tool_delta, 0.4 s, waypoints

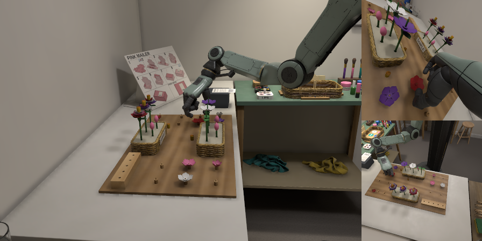R 53 430 1252, -1 100 -1, -84 -2 -55, 33, tips 21 20 132, 21 92 133, 8 52 89, -13 48 80. Base. Camera 1261, -1 34 94, 100 4 0

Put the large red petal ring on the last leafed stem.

R500500526500500500499t500500500i500500500m500500500r500500500 B500500500
